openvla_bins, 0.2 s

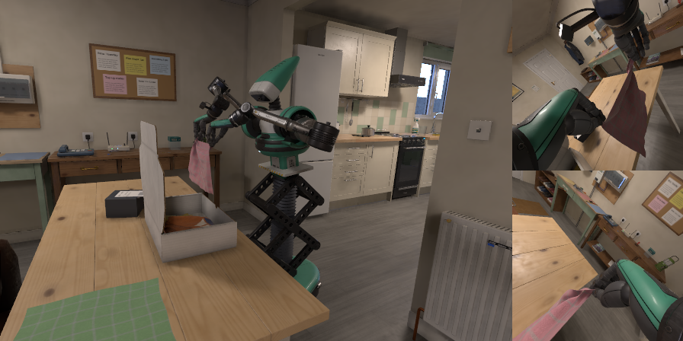R -293 -164 1434, -18 96 21, -80 -27 53, 0, tips 14 48 122, 22 52 126, 5 48 125, -12 47 122, -28 49 109. L -188 -118 1246, -36 89 28, 90 41 -14, 0, tips 13 -48 124, 22 -51 126, 4 -48 126, -13 -47 122, -28 -49 109. Base. Camera 1205, 3 -98 -21

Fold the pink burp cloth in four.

128 128 127 126 137 119 0 128 128 128 128 128 128 128 128 128 128 128 128 128 128 128 128 128 128 128 128 128 1 128 128 128 128 128 128 128 128 128 128 128 128 128 128 128 128 128 128
